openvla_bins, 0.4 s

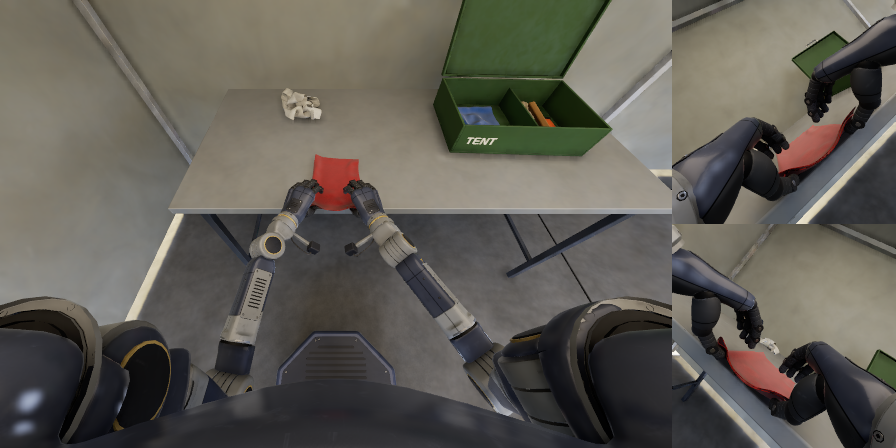R 44 -75 699, -28 -17 95, -28 -93 -25, 41, tips 15 20 124, 21 75 125, 4 77 125, -13 74 121, -27 76 109. L -61 -77 703, 28 -16 95, -28 93 24, 40, tips 16 -20 124, 21 -75 126, 4 -76 125, -13 -73 122, -28 -76 109. Base. Head 0 57. Camera 583, 0 -54 -84

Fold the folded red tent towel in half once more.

129 129 129 124 130 127 84 128 134 127 128 125 127 128 126 127 128 124 128 128 124 128 128 127 130 125 127 128 79 128 120 126 128 132 127 128 130 127 128 133 128 128 133 128 128 128 128 128 128
